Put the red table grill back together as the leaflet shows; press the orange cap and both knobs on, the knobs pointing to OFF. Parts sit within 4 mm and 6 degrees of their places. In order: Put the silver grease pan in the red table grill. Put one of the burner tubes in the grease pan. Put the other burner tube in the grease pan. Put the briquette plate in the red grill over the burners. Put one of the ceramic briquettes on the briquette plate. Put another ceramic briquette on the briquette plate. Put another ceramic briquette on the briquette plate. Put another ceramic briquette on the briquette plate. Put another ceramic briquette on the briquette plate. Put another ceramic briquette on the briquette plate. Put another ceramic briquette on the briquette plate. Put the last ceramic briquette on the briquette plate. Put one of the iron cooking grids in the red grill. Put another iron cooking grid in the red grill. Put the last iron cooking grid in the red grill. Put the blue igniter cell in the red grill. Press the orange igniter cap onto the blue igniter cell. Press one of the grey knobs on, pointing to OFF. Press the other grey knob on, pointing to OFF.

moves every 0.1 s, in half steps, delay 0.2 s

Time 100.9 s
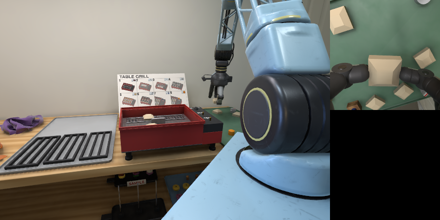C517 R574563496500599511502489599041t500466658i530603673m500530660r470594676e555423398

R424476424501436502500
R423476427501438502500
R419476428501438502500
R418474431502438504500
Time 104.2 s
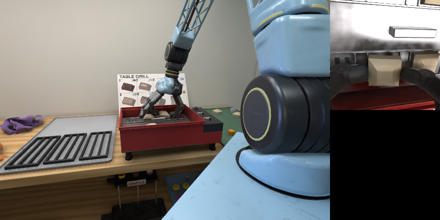C517 R498565440481598494404480480044t500465658i530601674m500532660r470594676e550411377

hold
hold
R500490500
R502476499t500496503m500502502
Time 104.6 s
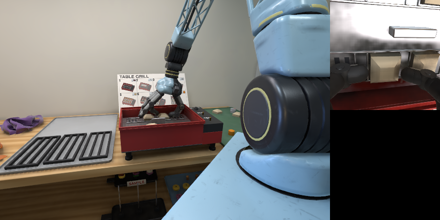C517 R498565440481598494404480480047t500463658i530606671m500534660r470597674e550411377

R505456502500506500500t500498502i500509494m500503503r500513493
R514440507499514498500t500499502i500508495r500518490
R527438517499524498500t500500501i500513490r500515491
R536446524501534497500t500500501i500507494r500514490
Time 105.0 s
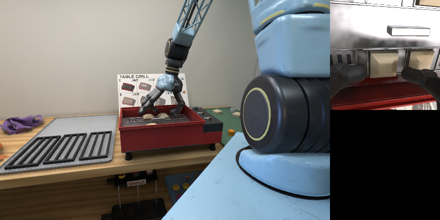C517 R499559441481598495404480483052t500461660i530610669m500536662r470605671e550407370

R548462530500538496500i500509492r500510492
R554474533500538496500i500507494r500508494
R557486536498538496500
R558494538498538496500
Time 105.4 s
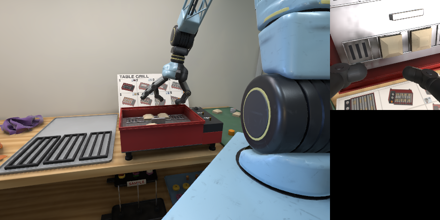C517 R507548446482598500402483507052t500461661i530620660m500537663r470622659e551405363

R558500538500536496500
R558504538500538496500
R558508538498538496500
R558510538498538496500e510510522
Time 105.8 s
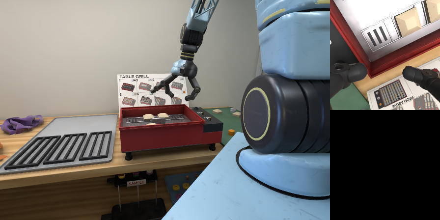C517 R520547454485599504407485534052t500461661i530625657m500537663r470625657e552405365

R558512538500538496500e510510522
R557510536500538496500
R557514536498536496500
R555518537498536496500
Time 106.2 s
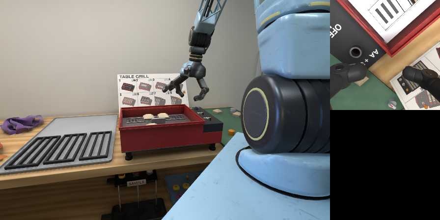C517 R532549462489599506420488559052t500461661i530625657m500537663r470624657e554407370

R555520537498538496500
R552524534497538497500
R552530534497538497500
R549536533498538496500
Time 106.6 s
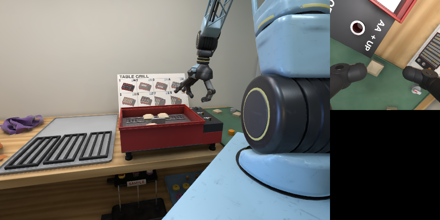C517 R544553470493600507439491579052t500461661i530625657m500537663r470624657e554411378

R543544529498536496500
R539550525497536497500
R532562523497534497500
R523566518499530498500
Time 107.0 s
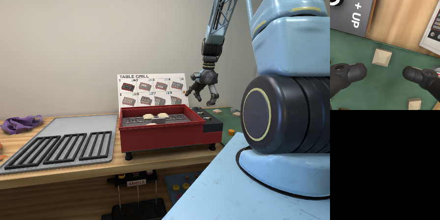C517 R553560476496600506460493591052t500461661i530625657m500537663r470624657e554415385

R513558510499518498500
R508542503502508499500
R502524499502502499500
R500512500
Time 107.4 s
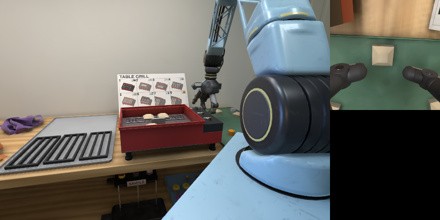C517 R559574480499600504480496598052t500461661i530625657m500537663r470624657e553423397

R500504500
hold
hold
hold
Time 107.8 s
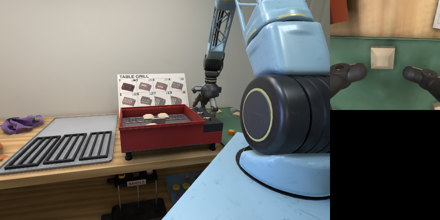C517 R559577480499600504481496598052t500461661i530625657m500537663r470624657e553423398

R501510497
R503524497
R504542498
R502552499500498500500
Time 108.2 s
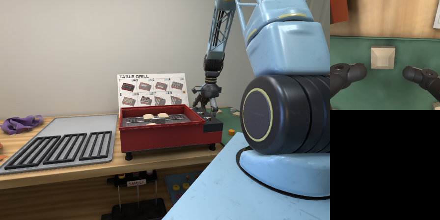C517 R559578480499600504481496598052t500461661i530625657m500537663r470624657e553424399

R501548497
R502534499t500502497m500498497
R502520499t500506497m500494497
R500510500t500509498
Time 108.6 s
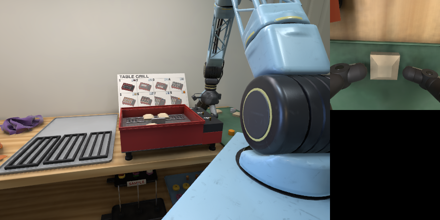C517 R559588479499600504480496598052t500461661i530625657m500537663r470624657e554429404

Rt500508499m500496499
Rt500497502
R500500500t500498501i500497503m500494498r500498501
Rt500501500i500493506m500490497r500494505
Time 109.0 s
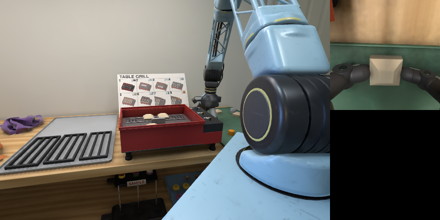C517 R559590479499600504480495598042t500467658i530625657m500533660r470624657e554429405

Rt500504499i500493506m500491497r500493506
Rt500505498i500492506m500491497r500492506
Rt500506496i500492506r500492506
Ri500492506r500492506
